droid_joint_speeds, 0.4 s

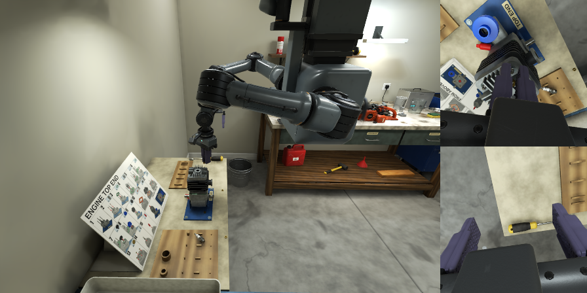R joints 120 71 -123 119 -71 17 48, 400 -325 302, 0 26 -97, 100 0 0, 94. L joints 104 2 -112 95 -67 12 48, 425 -40 248, 0 0 -100, -70 71 0, 9. Torso joints 721. Base. Camera 354 832 772, 1 -89 -46, -100 -1 0

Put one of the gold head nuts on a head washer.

[0.00, 0.00, 0.00, 0.00, 0.00, 0.00, 0.00, 0.00, -0.06, -0.02, -0.04, -0.03, 0.03, -0.06, -0.01, 0.93, 0.000, 0.000, 0.000, 0.000]
